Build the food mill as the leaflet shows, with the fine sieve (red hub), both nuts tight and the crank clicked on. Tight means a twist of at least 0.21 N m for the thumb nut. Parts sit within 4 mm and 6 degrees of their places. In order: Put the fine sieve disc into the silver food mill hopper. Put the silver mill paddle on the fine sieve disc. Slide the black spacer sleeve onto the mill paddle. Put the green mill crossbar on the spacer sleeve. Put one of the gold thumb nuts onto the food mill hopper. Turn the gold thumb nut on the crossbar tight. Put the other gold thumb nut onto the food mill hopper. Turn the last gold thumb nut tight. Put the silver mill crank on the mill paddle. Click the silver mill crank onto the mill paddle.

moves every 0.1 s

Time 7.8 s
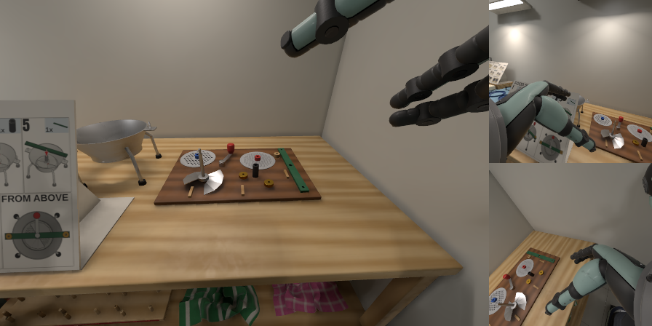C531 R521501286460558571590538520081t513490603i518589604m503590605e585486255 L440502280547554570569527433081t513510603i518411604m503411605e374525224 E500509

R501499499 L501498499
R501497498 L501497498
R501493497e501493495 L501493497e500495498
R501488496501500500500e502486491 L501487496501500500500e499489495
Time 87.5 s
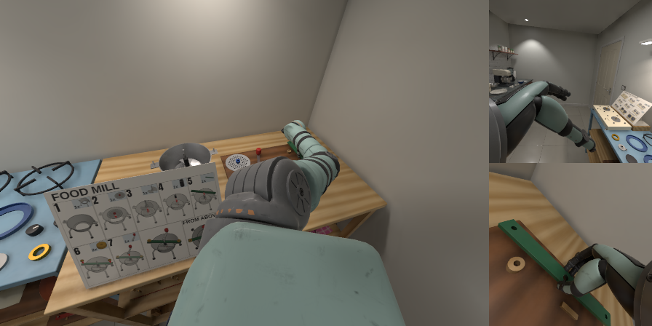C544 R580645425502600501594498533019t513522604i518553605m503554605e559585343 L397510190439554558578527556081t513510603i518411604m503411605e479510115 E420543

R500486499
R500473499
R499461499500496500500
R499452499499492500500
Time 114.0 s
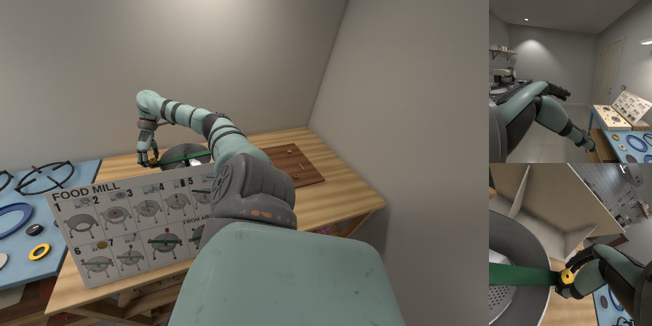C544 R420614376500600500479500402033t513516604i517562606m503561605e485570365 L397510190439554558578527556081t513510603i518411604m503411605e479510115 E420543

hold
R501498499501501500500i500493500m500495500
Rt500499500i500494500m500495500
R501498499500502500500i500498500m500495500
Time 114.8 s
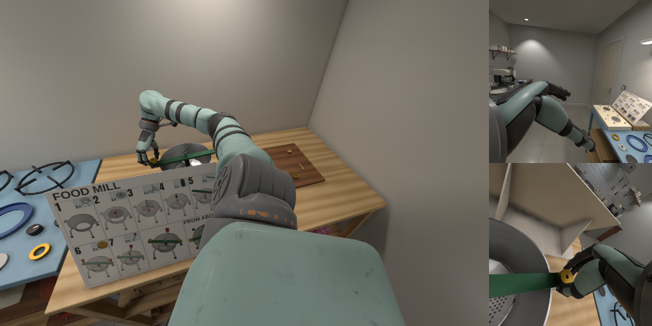C544 R420614375501600501460501408022t512519604i518554605m503553605e489571366 L397510190440554558578527556081t513510603i518411604m503411605e480510115 E420543

R501498501500547500500t501512498
R501498501500554501500t502511498
R500498500500555501500i499491497
R500498500500555501500i499490497
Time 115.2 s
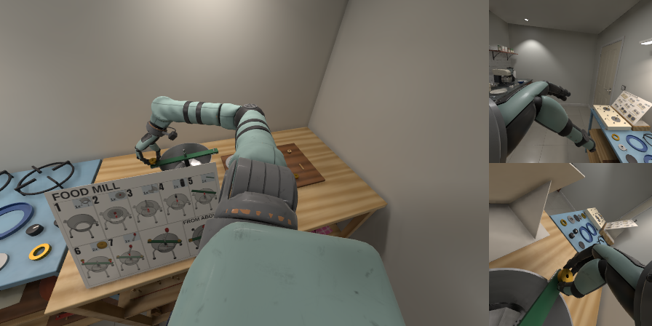C544 R419614376502600501406502465020t511521604i518554606m503553605e508565369 L397510190439554558578527556081t513510603i518411604m503411605e479510115 E420543

R500498500500555501500t503509498e520462503
R500499499500552501500 Le500500500
R500499498499550501500
R500499499500552501500
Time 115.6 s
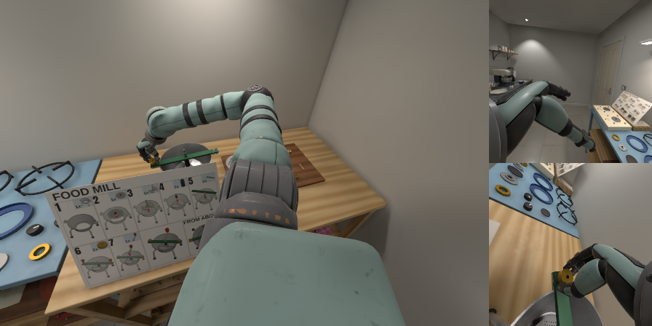C544 R419614376502600499409502542020t511520604i518553606m503553605e513553370 L397510190439554558578527556081t513510603i518411604m503411605e479510115 E420543

R500499500500554501500t505510498
R501498500501555501500
R500498500501556500500
R500499499501556499500
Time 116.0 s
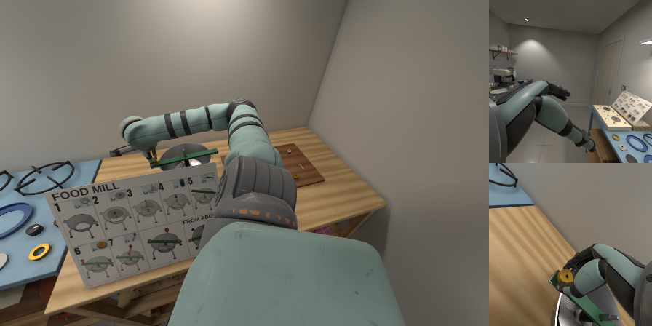C544 R419614377500600499471501596020t512520604i518553606m503552605e502561370 L397510190439554558578527556081t513510603i518411604m503411605e479510115 E420543

R500499499501554499500
R499498499501536499500
hold
R500498499501503500500
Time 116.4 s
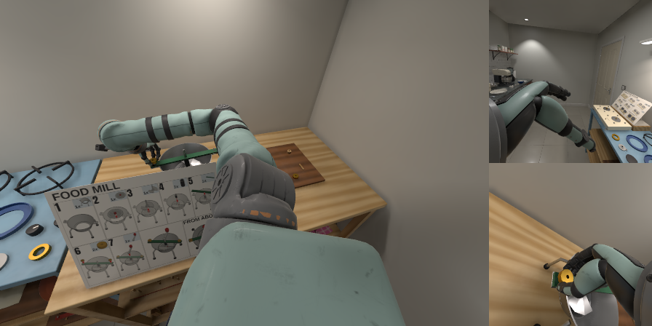C544 R420614377500600500513500599020t511520604i518553606m503553605e490565367 L397510190439554558578527556081t513510603i518411604m503411605e479510115 E420543

hold
hold
Rt505509498i499492498m500498500
R499498499500498500500t502504499i499497499m500499500
R499498499500493500500t500499500i500501500m500500499
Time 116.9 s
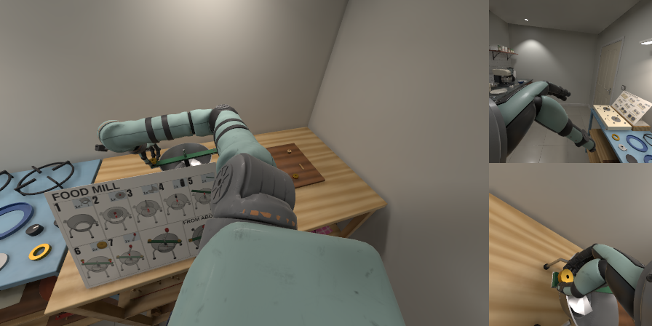C544 R420614377500600500512500599021t511520604i518554606m503553605e490565367 L397510190439554558578527556081t513510603i518411604m503411605e479510115 E420543

R499498499500485500500t500499500m500501500
R499499499500469500500t500498500i500501500m500502500
R500499498500455500500t500498500i500502500m500502500
R500498498500449500500t500496500i500505500m500505500
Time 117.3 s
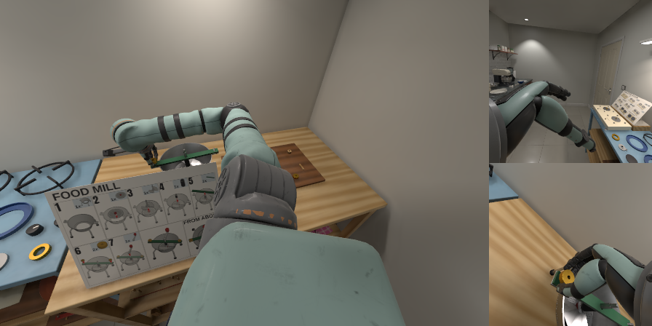C544 R419614376501600500469500595025t511518604i518556606m503555605e500564369 L397510190440554558578527556081t513510603i518411604m503411605e480510115 E420543

R501497498500447501500t501496500i500507500m500506500
R501497498500447501500t501498500
R501497498499447501500t501501500i500502499e521482500
R501498498499448501500m501501500
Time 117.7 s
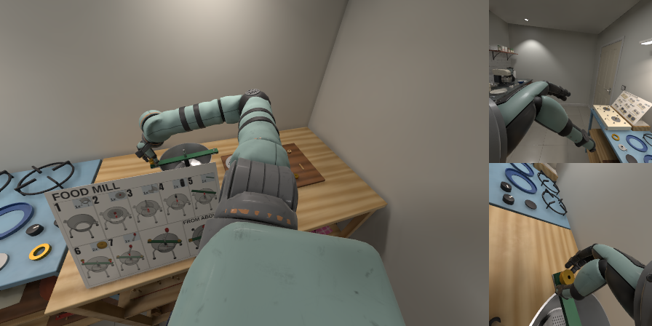C544 R419614375502600500410501544034t512515604i518562606m503561605e512555370 L397510190439554558578527556081t513510603i518411604m503411605e479510115 E420543

R501498500500450501500
R501498501500450501500
R500498500499448501500
R501498498499447500500
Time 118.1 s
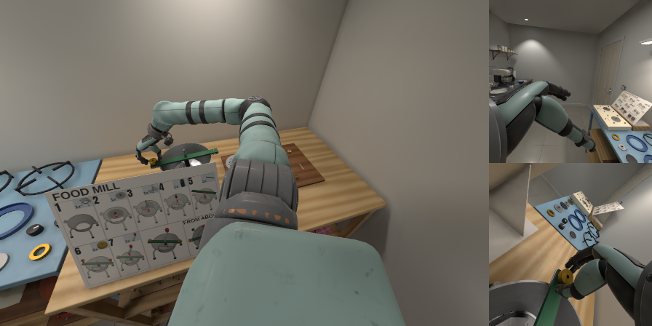C544 R419614376501600501405501468033t512516604i518562605m504562605e511562370 L397510190440554558578527556081t513510603i518411604m503411605e479510115 E420543

R501498497499447500500
R501498497499447500500
R501498498499449500500
R501498499500460499500
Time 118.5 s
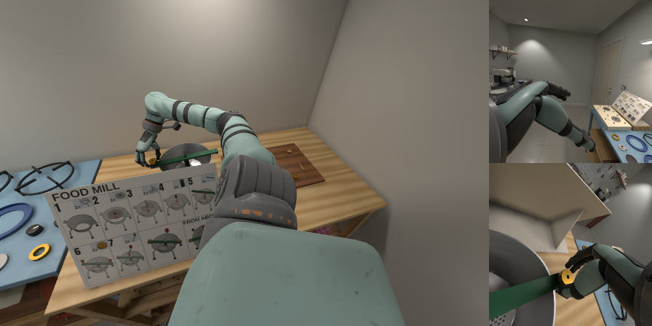C544 R420614375499600500456499410033t512517604i518562605m504562605e493570367 L397510190439554558578527556081t513510603i518411604m503411605e479510115 E420543

R501498499501474499500
R501497499501487499500
hold
hold
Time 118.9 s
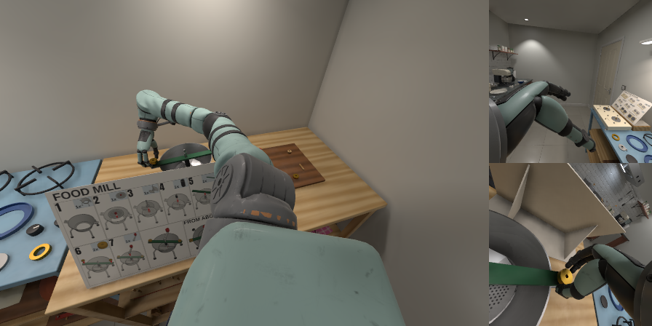C544 R420614376500600500479500402033t512517604i518562605m504562605e486570365 L397510190439554558578527556081t513510603i518411604m503411605e480510115 E420543

R501499499500500500500
hold
Rt501502500i500499500m500498500
Rt501505500i500496500m500495500
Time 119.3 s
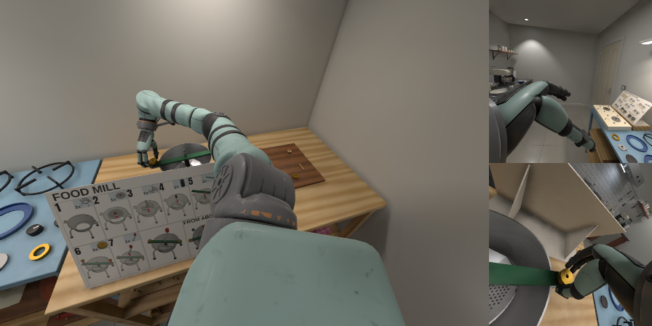C544 R420614375500600500479500402032t512517604i518562605m504562605e485570365 L397510190439554558578527556081t513510603i518411604m503411605e479510115 E420543

R502498499500501500500m500495500
Rt500499500i500496500m500495500
R501498499500501500500t500499500i500496500m500495500
R501498499500502500500i500496500m500495500
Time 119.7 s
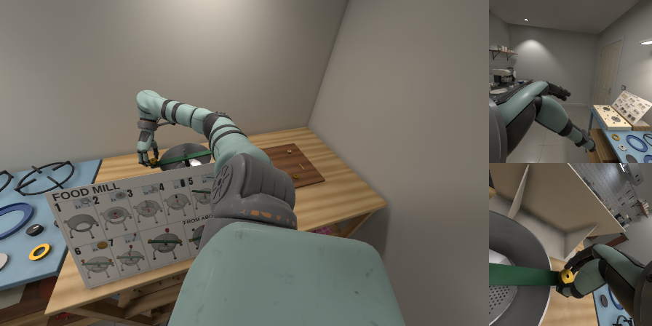C544 R420614376500600500477500403025t512518604i518557605m504555605e486570365 L397510190439554558578527556081t513510603i518411604m503411605e479510115 E420543

R501498499500503500500i500496500m500495500
R501498499500506500500i500496500m500499499
R500498500500513500500t501504500i499499500m500498499
R501499500500529500500t501509499i499498499m500498499
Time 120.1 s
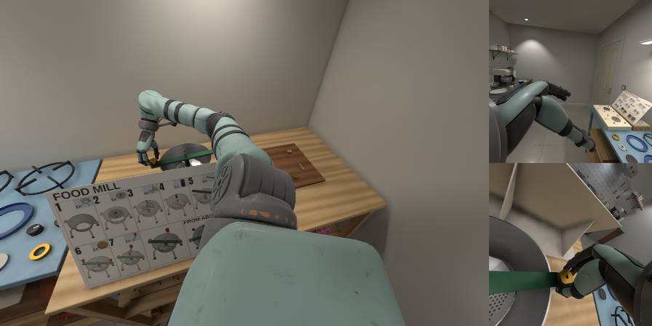C544 R420614376500600500467500406023t512517605i518554605m504553605e489570366 L397510190440554558578527556081t513510603i518411604m503411605e480510115 E420543

R501499500500545500500t501513497i499495498m500496498
R501498500500553501500
R501498500500555501500t502512497i500493498m500495498
R501498500500555500500t502511498i500492498m500494499
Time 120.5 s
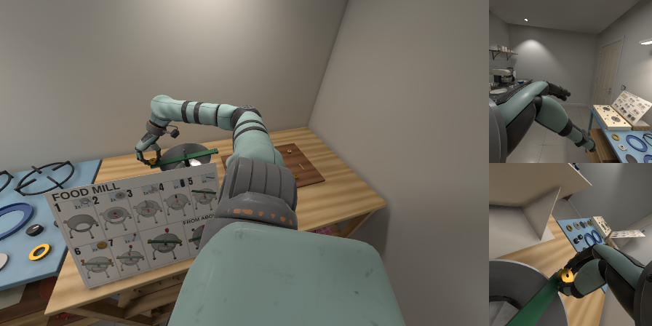C544 R419614376501600500411501454021t512521604i518555605m504553605e508565369 L397510190439554558578527556081t513510603i518411604m503411605e479510115 E420543

R500498500500555501500
R500498499500552501500t501510498e508464501
R501498498500548501500
R501499498500549501500
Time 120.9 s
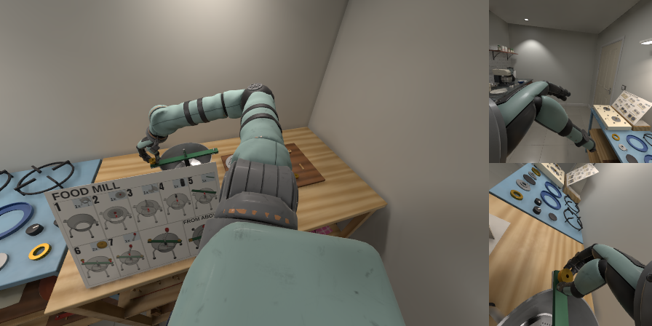C544 R420614376502600500405501530021t511520604i518554605m503553606e513551370 L397510190439555558578527556081t513510603i518411604m503411605e479510115 E420543

R501499499500553501500
R501498500500555501500
R501498499501556500500
R501499499501556499500
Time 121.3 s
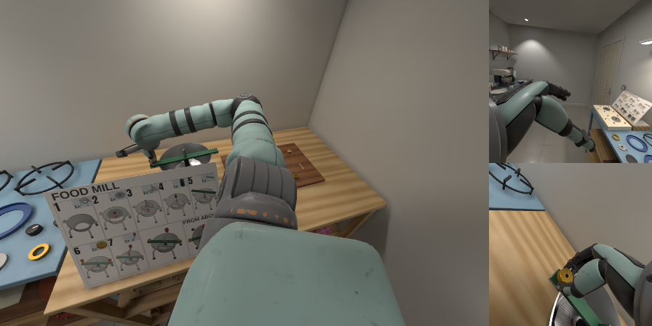C544 R420614376500600499457501590020t512520604i518554605m503552606e503560370 L397510190439554558578527556081t513510603i518411604m503411605e479510115 E420543

R500499499501555499500
R500498499501540499500
R500498499501518499500
hold
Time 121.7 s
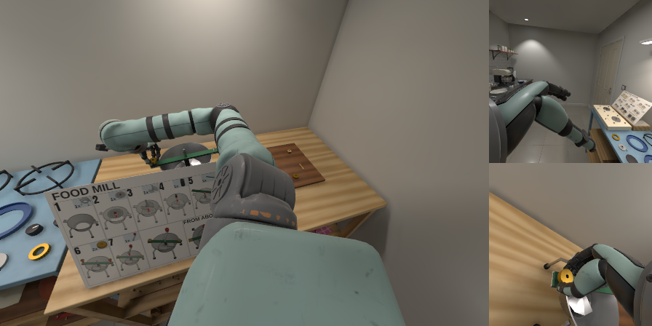C544 R420614377500600500513500599021t511520604i518554605m503552606e491565368 L397510190439555558578527556081t513510603i518411604m503411605e480510115 E420543

hold
Rt503511498m500495498
Rt501505499i500497499m500498499
R500498499500498500500t499500500i500501500m500501500
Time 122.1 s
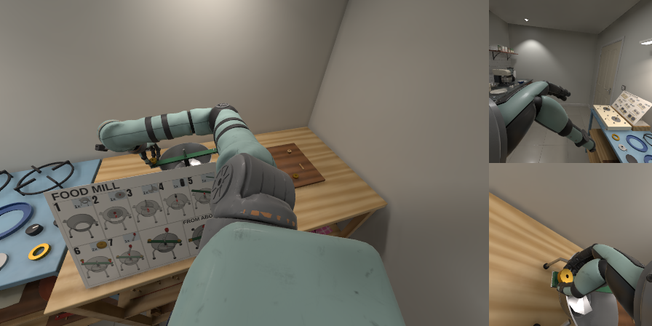C544 R420614377500600500513500599021t511520604i518554605m503552606e490565367 L397510190439554558578527556081t513510603i518411604m503411605e479510115 E420543

R500498499500493500500t500499500
R500498499500485500500t500498500i500501500m500502500
R500499499500470500500t500498500i500502500m500502500
R501498499500455501500t500497500i500503500m500503500
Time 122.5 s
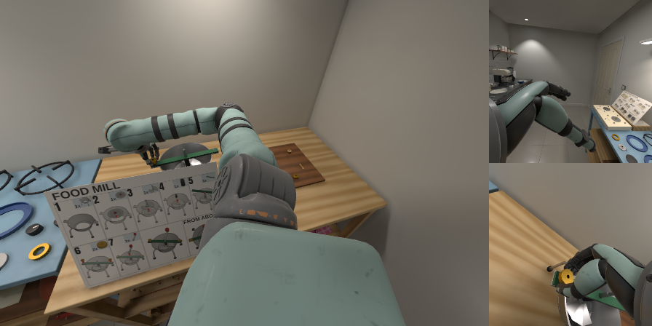C544 R420614376501600500487500599025t511518605i518556605m503555606e496564369 L397510190440554558578527556081t513510603i518411604m503411605e480510115 E420543

R501498498500449501500t501497500i500506500m500508499
R501497498500447501500t501499500
R501497498500447501500t501500500m500504499
R501498498499447500500t501501500
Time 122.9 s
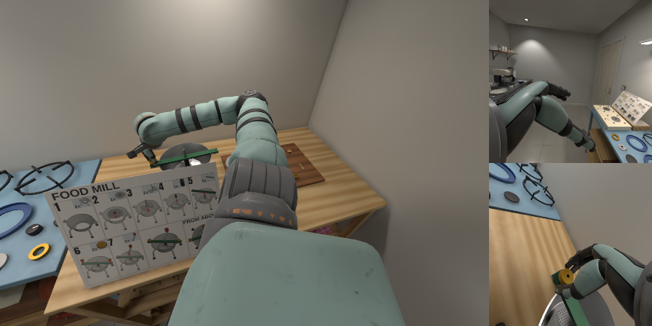C544 R420614376501600500421501561034t512516605i518562605m503562605e510555370 L397510190439554558578527556081t513510603i518411604m503411605e479510115 E420543

R500498499499449500500
R499497501500452502500
R500497501500452502500
R501498500499449501500
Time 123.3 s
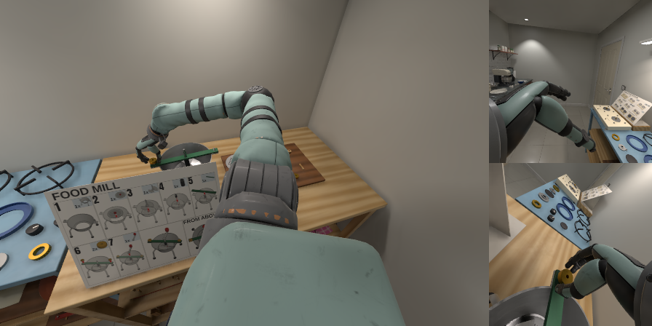C544 R420614376501600502401501490033t512516605i518562605m503562605e513555370 L397510190440554558578527556081t513510603i518411604m503411605e479510115 E420543

R501499499499447500500
R501499498499447500500
R501498497499447500500
R501498497499448499500
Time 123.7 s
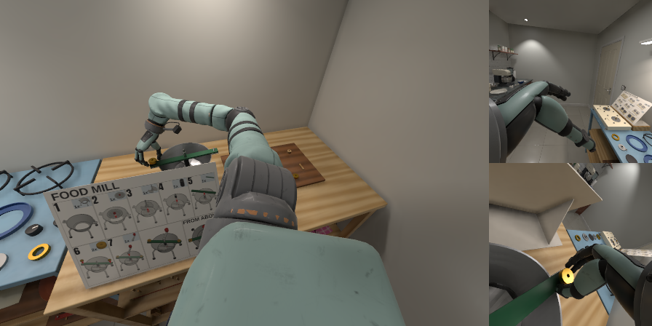C544 R420614375499600500438500421033t512517605i518562605m503562605e499568368 L397510190439554558578527556081t513510603i518411604m503411605e479510115 E420543

R500498498500459499500
R500498499501473500500
R502498499501486499500
hold
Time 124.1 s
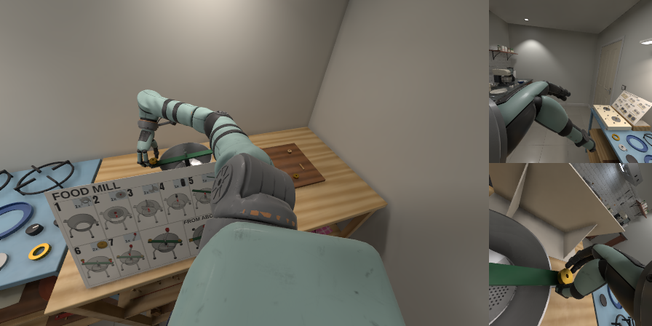C544 R420614376500600500478500402033t512517605i518562605m503562605e487569365 L398510190440555558578527556081t513510603i518411604m503411605e480510115 E420543

hold
R501498499500500500500
Rt500502500i500498500m500499500
Rt500505500i500495500m500496500
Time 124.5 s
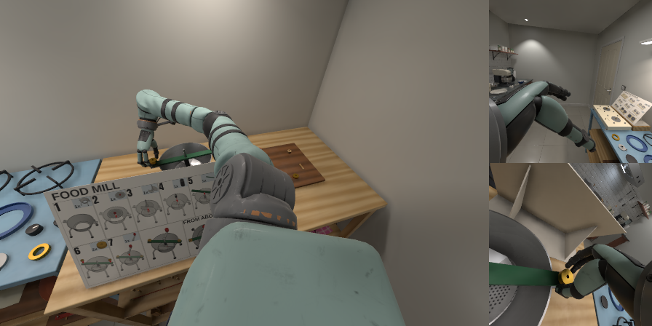C544 R420614376500600500479500402032t512517605i518562605m503562605e486569365 L397510190439554558578527556081t513510603i518411604m503411605e479510115 E420543

R501499499500501500500t500505500m500496500
Rt500505500i500495500m500496500
R501498499500501500500t500499500i500495500m500496500
R501498499500502500500t500499500i500495500m500496500
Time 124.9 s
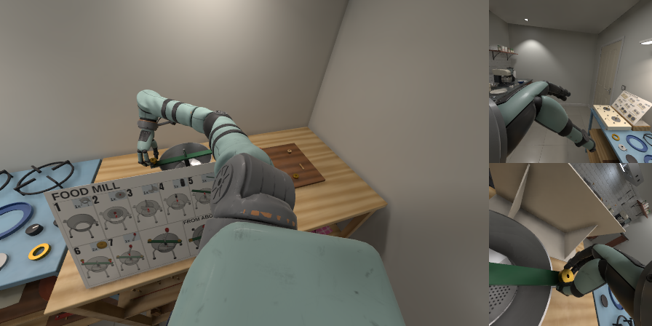C544 R420614376500600500477500403024t512520605i518556606m503557605e486569365 L397510190439554558578527556081t513510603i518411604m503411605e479510115 E420543

R501498498500502500500i500499500m500496501
R501498499500506500500m500495501
R500498500500512500500m500495500
R501498500500527500500t501504499i499497499m500498499
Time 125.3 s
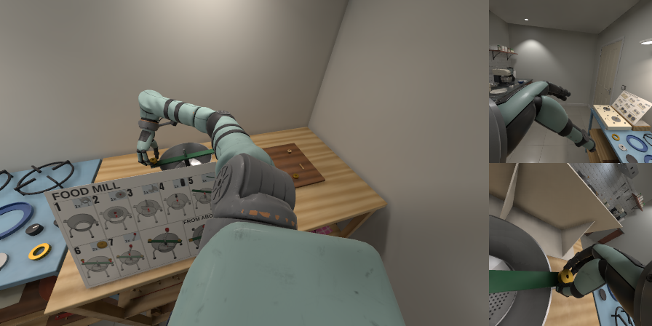C544 R420614376500600500468500405024t512518605i518555606m503553606e489569366 L397510190440554558578527556081t513510603i518411604m503411605e480510115 E420543

R501499500500544500500t501508499i499495499m500498498
R501498501500553500500t501512498i499492498m501496498
R501498501500555501500t501512497i500492498m501495498
R501498501501555501500i500491498
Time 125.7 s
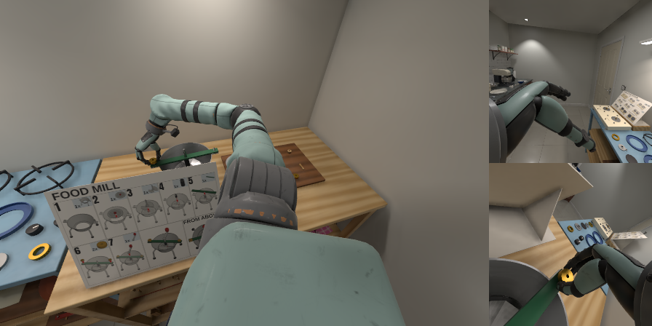C544 R420614376501600500412501452021t513521605i518555606m503554606e508564369 L397510190440554558578527556081t513510603i518411604m503411605e479510115 E420543

R501498500500553501500i499491497
R501498499500550501500
R501499499499548501500
R501499499499549501500
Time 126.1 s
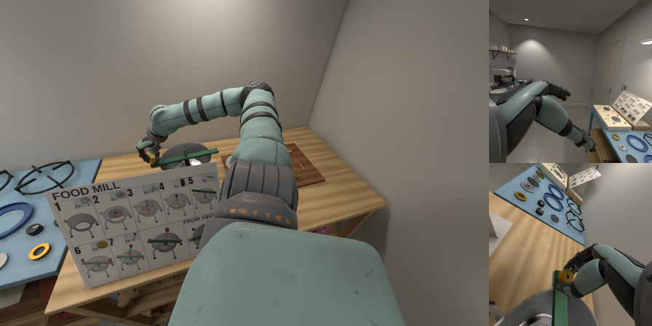C544 R420614376501600500404501527021t512521604i518554605m504554606e513549370 L397510190440555558578527556081t513510603i518411604m503411605e480510115 E420543

R502498500500552500500
R502498500501555500500
R502498500501556500500
R502498499501556500500
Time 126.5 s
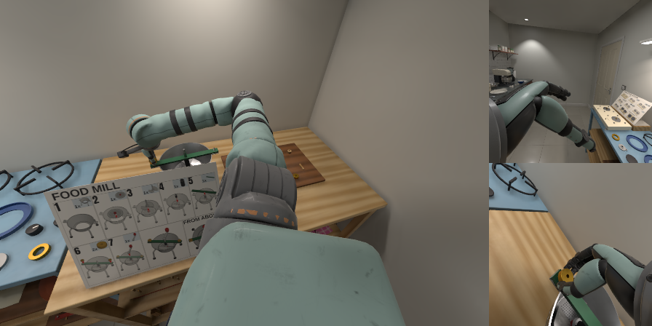C544 R420614376500600499453501588021t513521604i518554605m504554606e504558370 L397510190439555558578527556081t513510603i518411604m503411605e480510115 E420543

R502498499501555499500
R501498499501544499500
R501498498502522499500
hold
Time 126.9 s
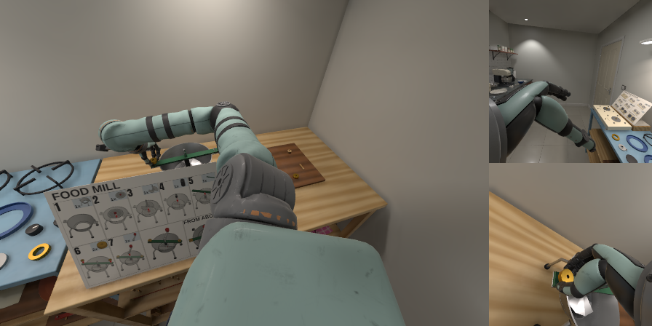C544 R420614376500600500511500599021t512521604i518554605m504554606e491564368 L398510190439555558578527556081t513510603i518411604m503411605e480510115 E420543

R502498499500501500500
hold
hold
R501498498t500506499i500495499m500497499
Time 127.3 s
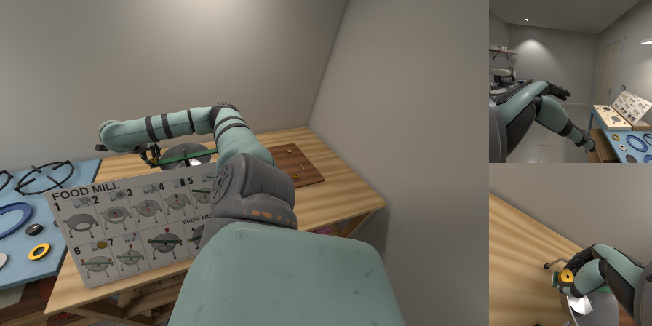C544 R420614376500600500513500599021t513521604i518554605m504554606e490564367 L398510190440554558578527556081t513510603i518411604m503411605e480510115 E420543

R501498498500498500500t500501500i500499500m500499500
R501498498500492500500t500499500i500501500m500501500
R501498498500484500500t500498500i500501500m500502500
R501498498500469500500t500498500i500502500m500502500
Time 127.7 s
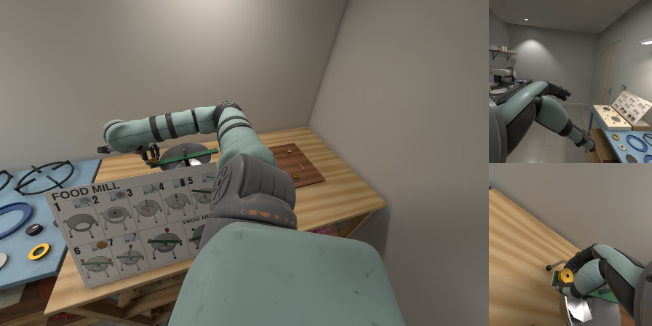C544 R420614376500600500494500600025t513519604i518556606m503556606e493563368 L397510190440554558578527556081t513510603i518411604m503411605e480510115 E420543

R501499498500454500500t500497500i500502500m500503500
R501498499500446501500t500497500i500505499m500506499
R501497499500444501500t500499500i500505499
R501497499500445501500
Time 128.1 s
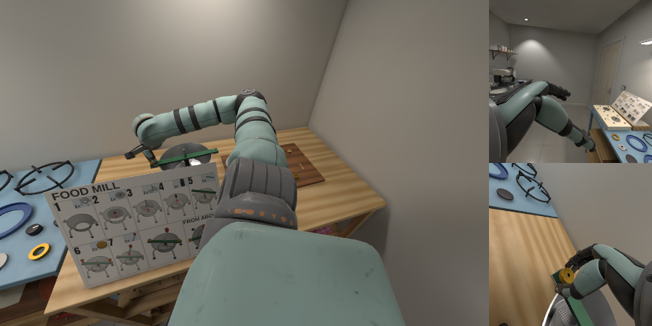C544 R420614376501600500424501565032t513517604i518561605m503561605e508555370 L397510190440554558578527556081t513510603i518411604m503411605e479510115 E420543

R501498499499447501500i500501500e518480499 Le500499500
R500497499499450501500
R499497501500452501500e505513500
R499498502500451501500
